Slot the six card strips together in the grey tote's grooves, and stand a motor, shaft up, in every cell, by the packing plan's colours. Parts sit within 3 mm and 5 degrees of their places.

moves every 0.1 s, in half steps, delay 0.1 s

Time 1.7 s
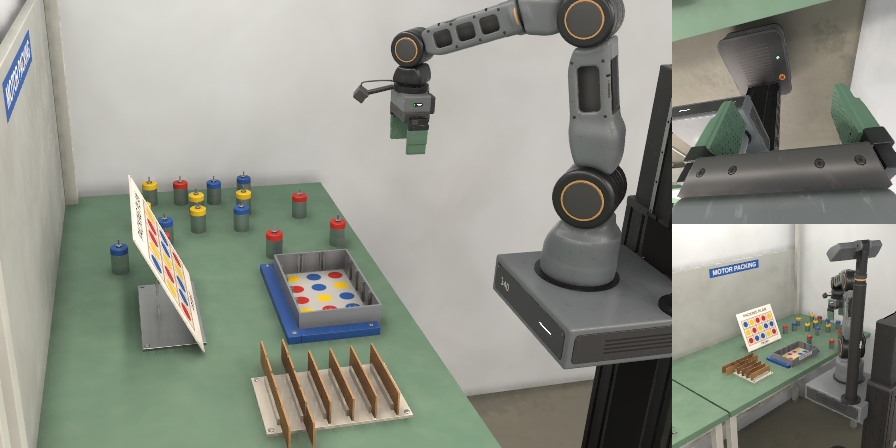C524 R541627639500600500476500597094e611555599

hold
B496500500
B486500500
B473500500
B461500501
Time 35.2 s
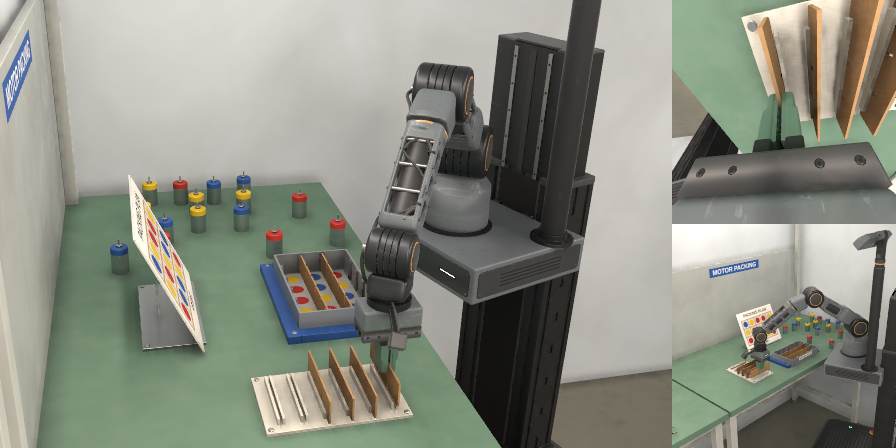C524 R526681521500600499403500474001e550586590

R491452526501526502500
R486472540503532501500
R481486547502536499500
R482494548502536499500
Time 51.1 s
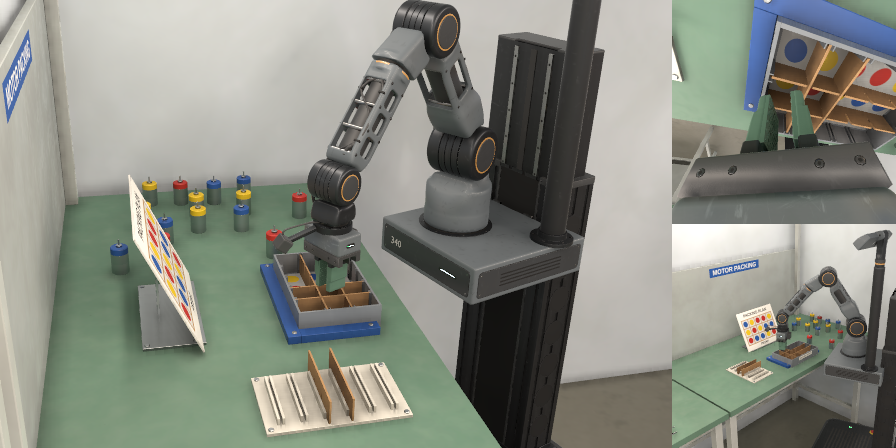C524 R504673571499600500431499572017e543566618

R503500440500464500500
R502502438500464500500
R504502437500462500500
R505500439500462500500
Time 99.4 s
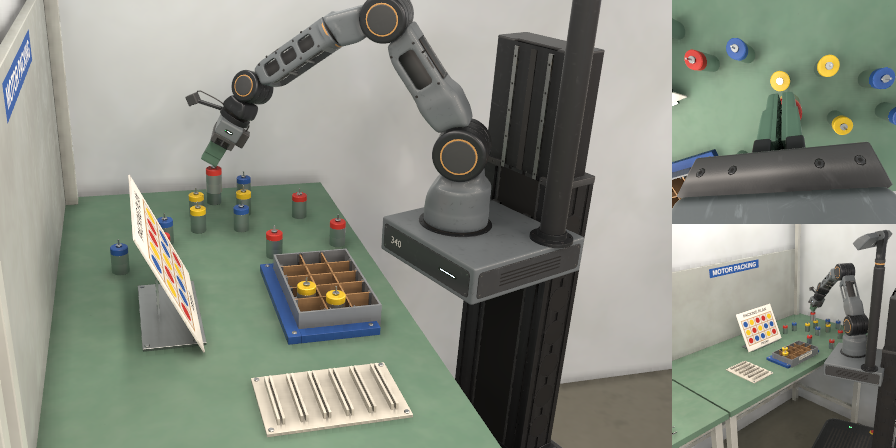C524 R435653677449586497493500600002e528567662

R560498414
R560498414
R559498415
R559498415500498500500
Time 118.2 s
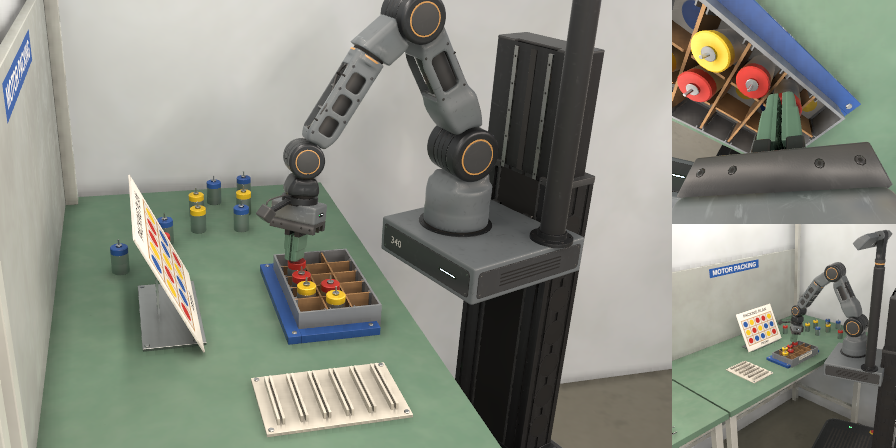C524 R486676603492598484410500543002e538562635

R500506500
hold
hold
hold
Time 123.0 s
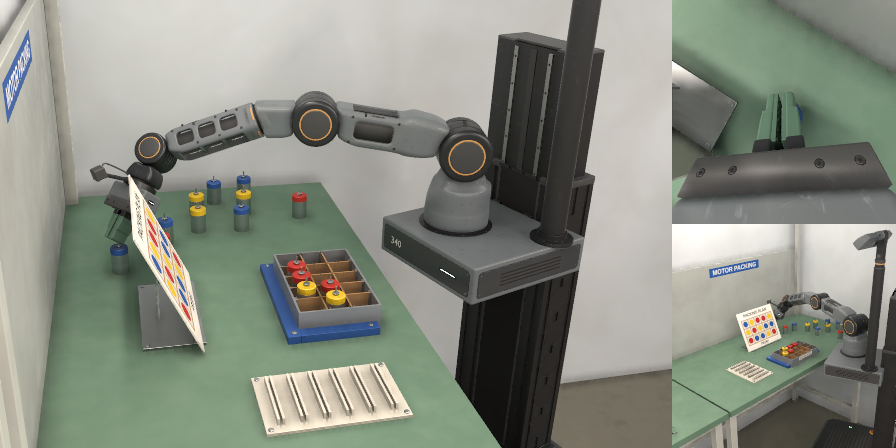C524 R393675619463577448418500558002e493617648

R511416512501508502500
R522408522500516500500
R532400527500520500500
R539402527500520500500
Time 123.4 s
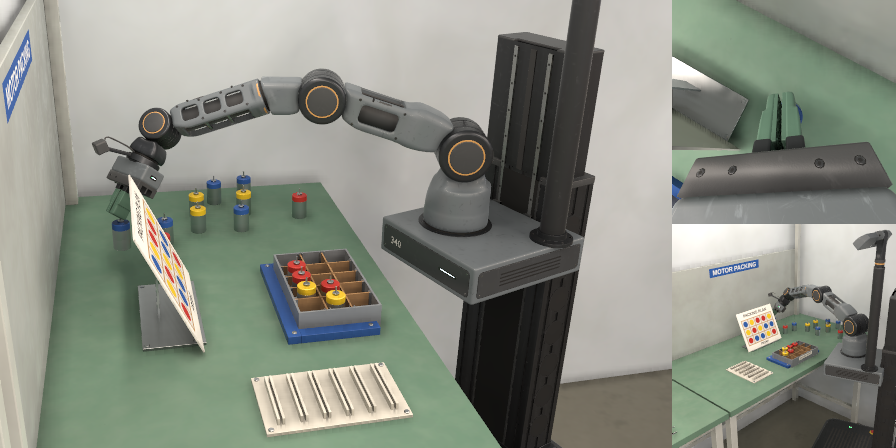C524 R395659621459577450422500563002e498603648

R548408526500520500500
R559418523500520500500
R575440512500518500500
R588466499500518500500
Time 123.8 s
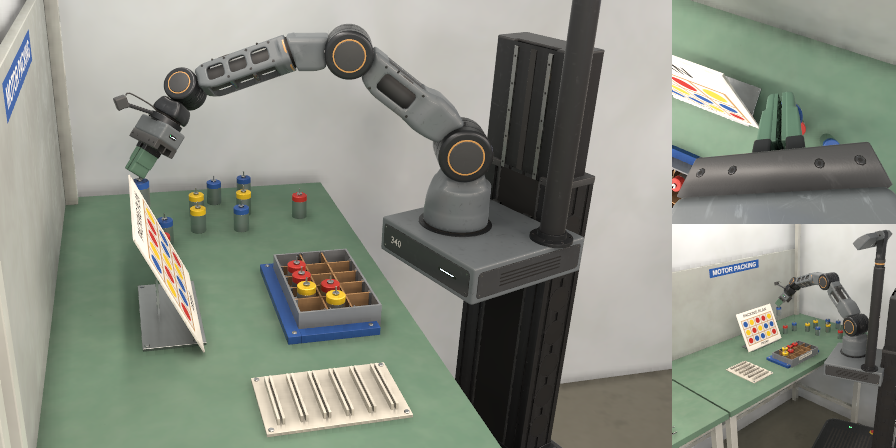C524 R406639627452576457433500574002e511580650

R594486478500520500500
R595494463499520498500
R594498450501520497500
R588500444502520499500
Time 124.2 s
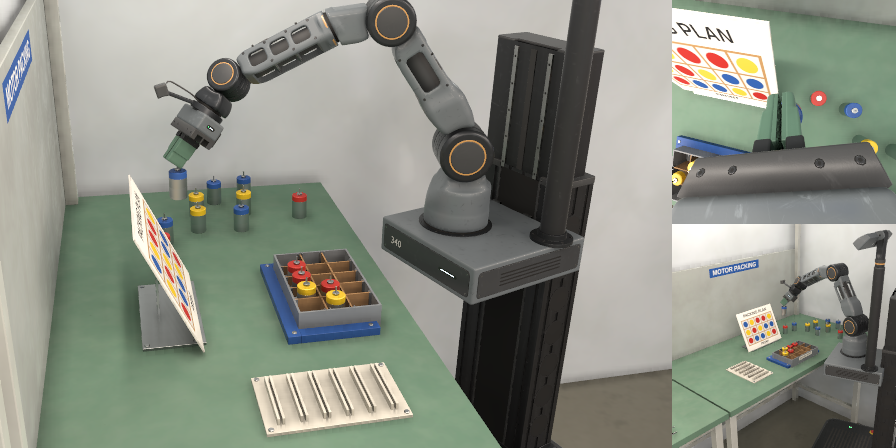C524 R424635625446576464444500583002e531565647

R581500441500518500500
R573498444500516500500
R562498452500514500500
R552498458499512498500
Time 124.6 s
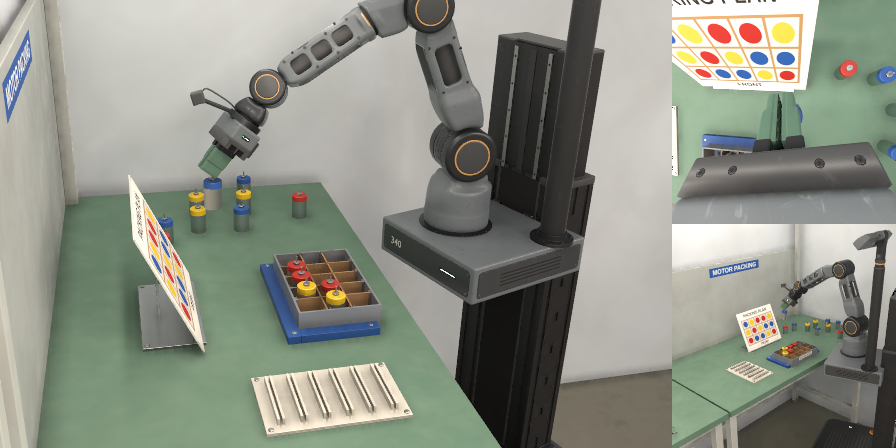C524 R445635612441576473458499591002e546558644

R547498462499512498500
R542500462500512500500
R540498463498510501500
R543498464497510499500
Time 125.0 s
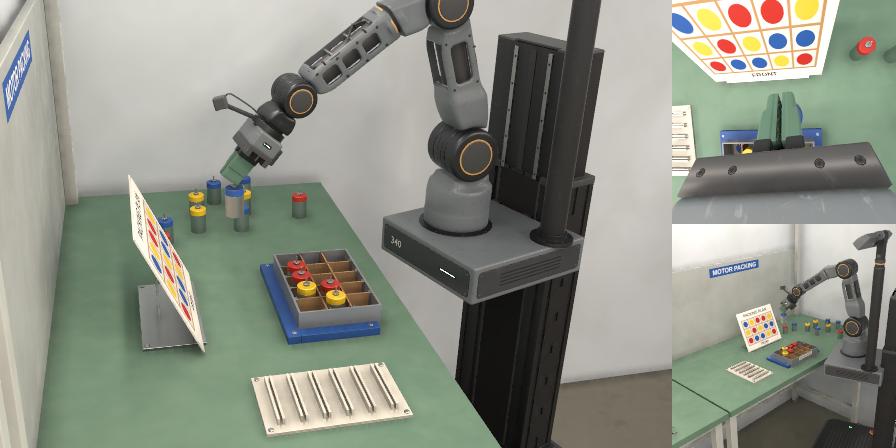C524 R456635603439576479466500594002e553556643

R548498461499512498500
R554500455500514500500
R563500446500516500500
R573500440500520500500
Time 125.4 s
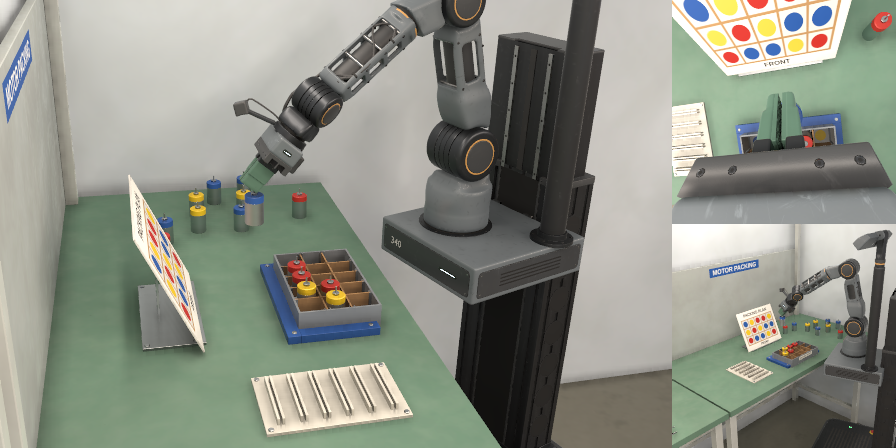C524 R466635594437576484475500597002e558555642

R578504433500520500500
R578512433499520498500
R569536442499522498500
R558562454500522500500
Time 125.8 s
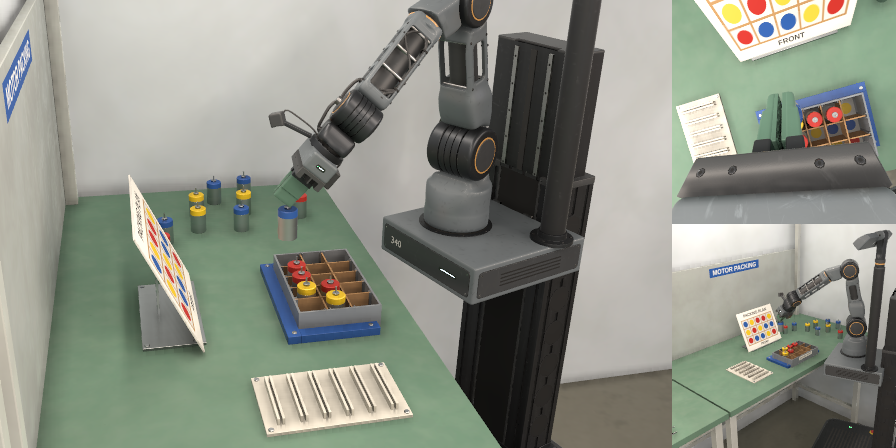C524 R481636582436576492487500599002e561555639

R541586468500520500500
R527596482499518498500
R513584494499514498500
R504564499499510498500
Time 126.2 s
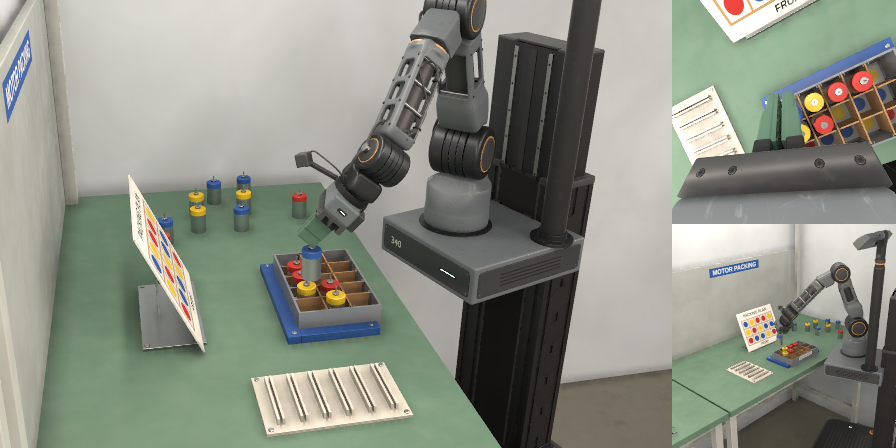C524 R493653573435576503505500600002e556559625

R501534502
hold
R501498502
hold
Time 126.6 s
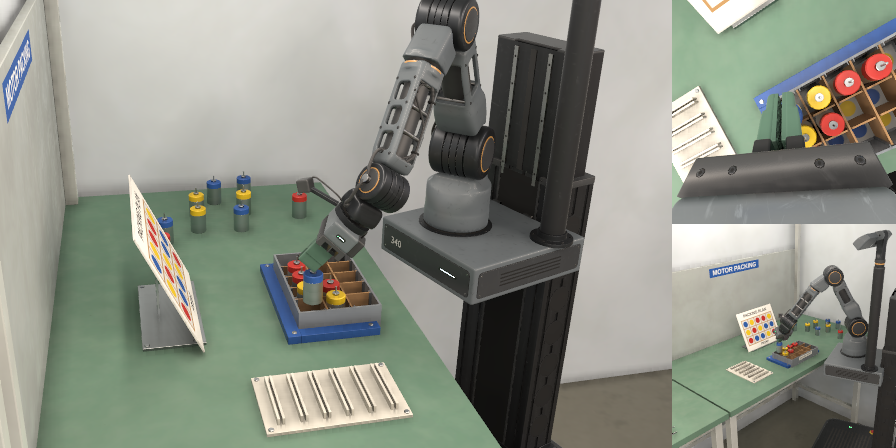C524 R493662572436577506509500600002e553562619

R500500500
R499508503
R499520506
R499532503
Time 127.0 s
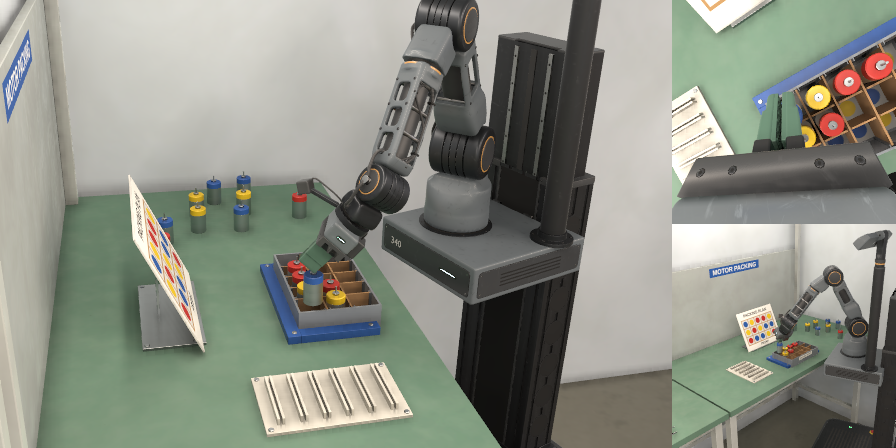C524 R493663573436577506509500600002e553562619

R501538502499500503500
R501538502
R500534500500500500500
R500526500
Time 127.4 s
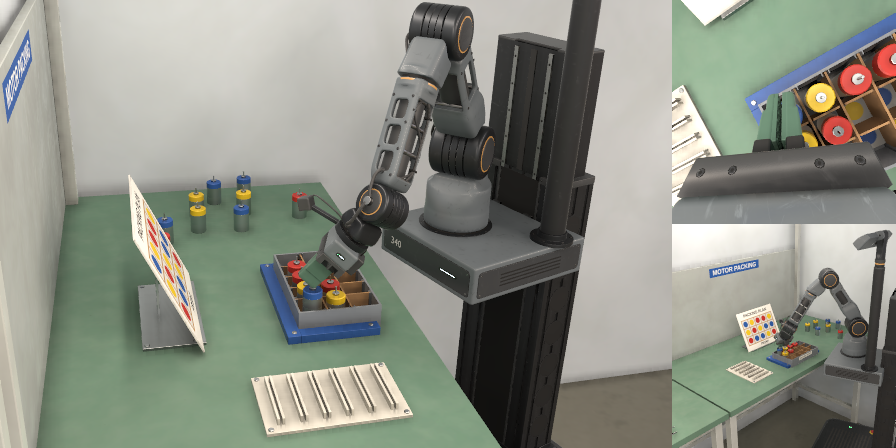C524 R493672573435576506509501600002e550566614

R500516500500500500516
hold
hold
hold
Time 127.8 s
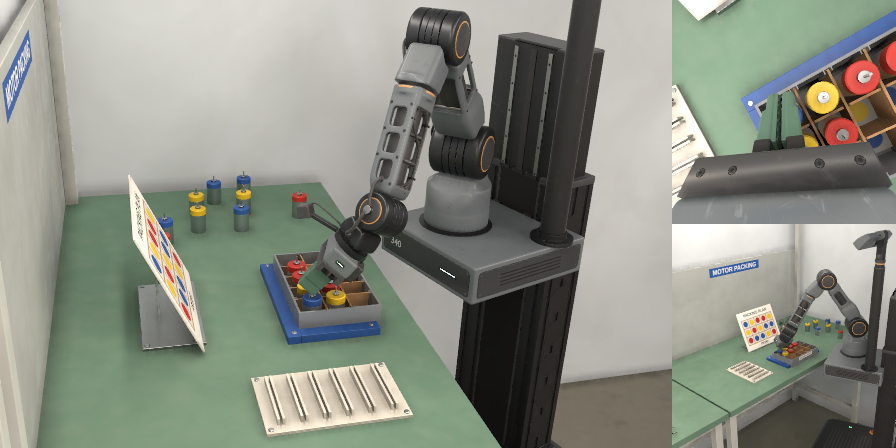C524 R493675573435576506509501600006e548568612

hold
hold
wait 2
R499474503499500498500
R494452509499498496500
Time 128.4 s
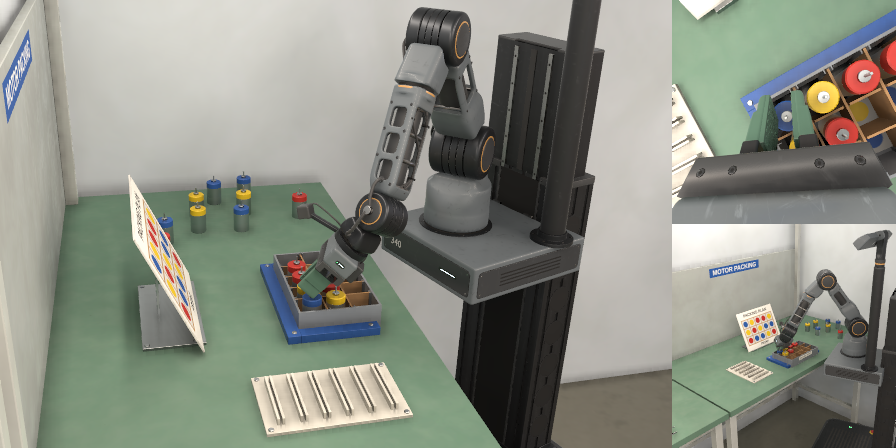C524 R493675573435576506509501600018e548568611

R477454534499496491500
R459468561498494487500
R447484579499492484500
R442496587501492483500
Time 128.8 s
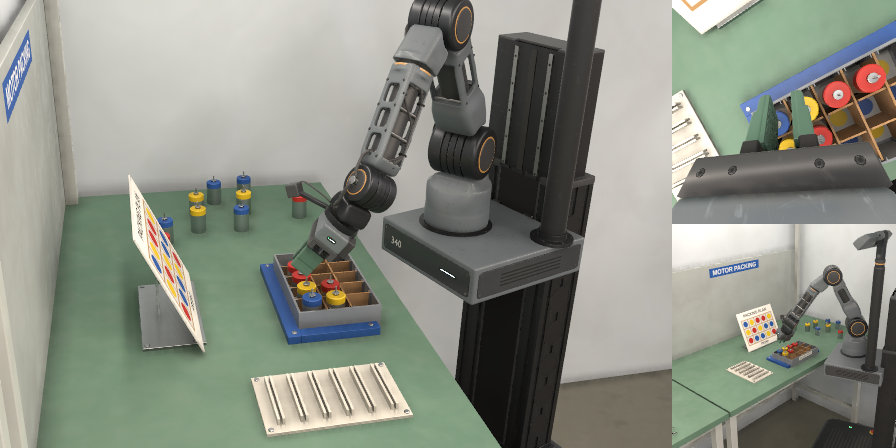C524 R488666580440580503506501600018e550562622

R441502585502492484500
R445502583500492486500
R449502575500492486500
R455500566501494487500
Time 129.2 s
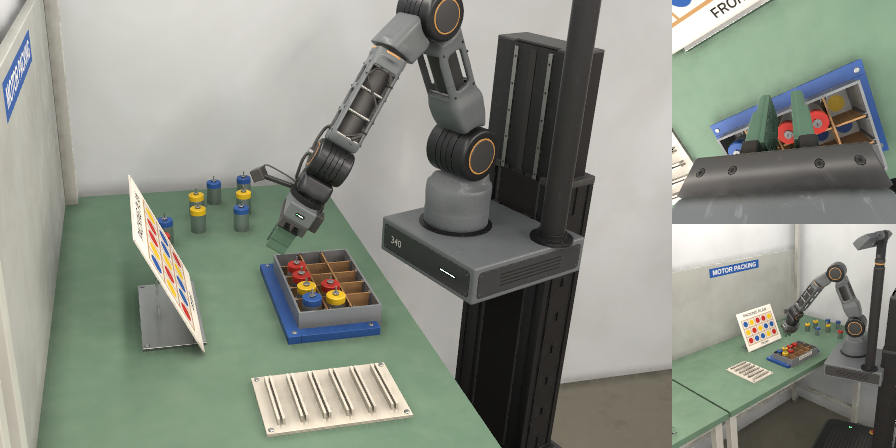C524 R475666599451587500500501600018e545560632

R459500561501494490500
R461502560501494490500
R457502565502494489500
R453502570503492486500
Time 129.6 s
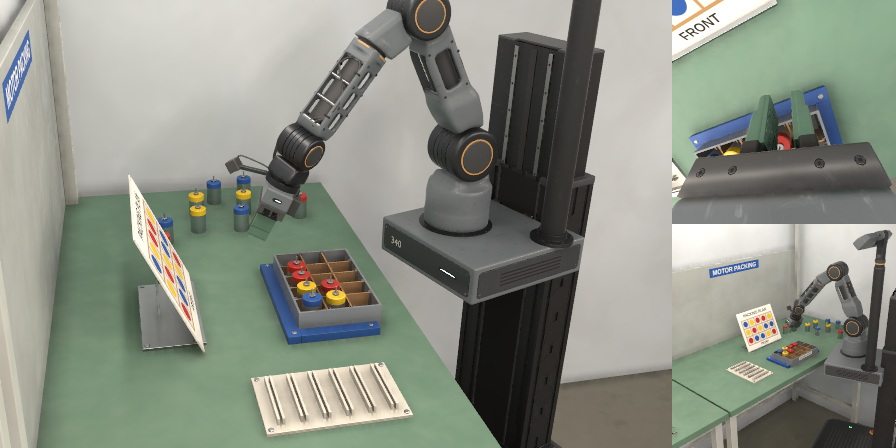C524 R466666613459591497496501600018e540561637

R450502579502492484500
R444502585502492484500
R442504589503490483500
R442504589503490483500
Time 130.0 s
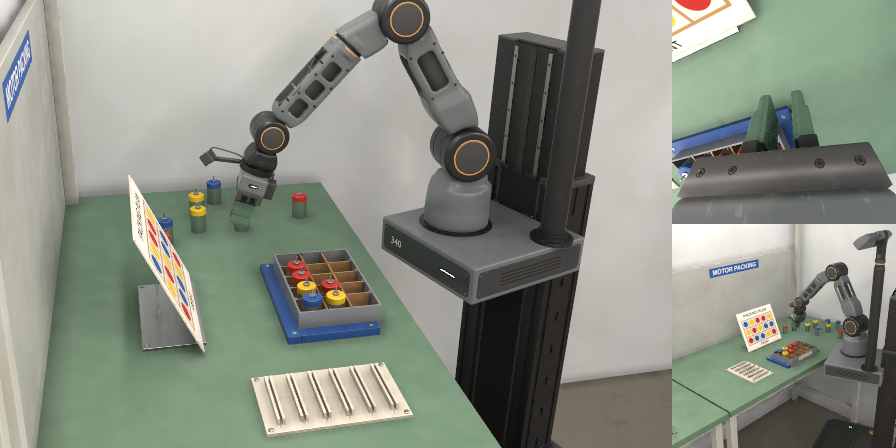C524 R456666628468595497491501600018e532564643

R442504589503492483500
R443502591503492483500
R443502591503490483500
R441504592503492483500
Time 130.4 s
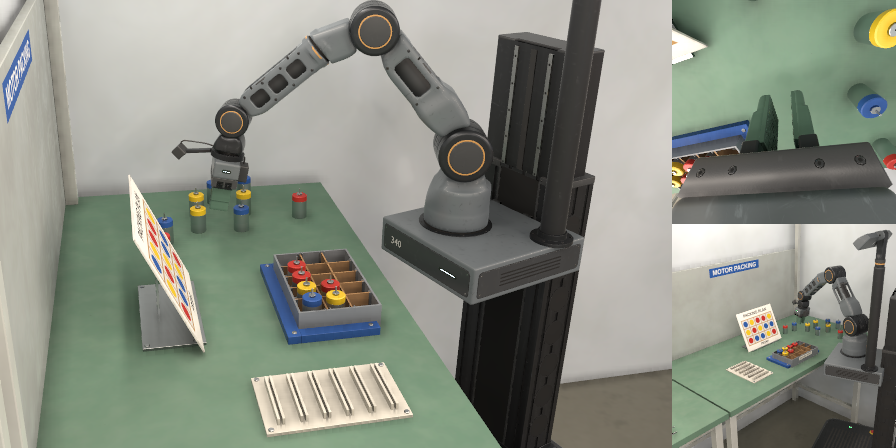C524 R441667650483598497484500599018e520572651

R442504589504492485500
R444506585504492485500
R457518565504494488500
R472528540504496492500
